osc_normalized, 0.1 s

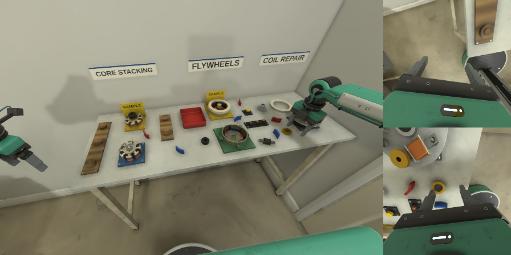R 553 -556 850, 0 0 -100, -96 -29 0, 62. L 462 473 912, 0 0 -100, -32 -95 0, 97. Base. Camera 135 -12 1323, 72 -10 -69, -13 -99 0

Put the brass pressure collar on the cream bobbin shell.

[0.049, 0.015, -0.001, 0.000, 0.000, -0.106, -0.13, 0.000, 0.000, 0.000, 0.000, 0.000, 0.000, -0.77, 0.000, 0.000, 0.000]
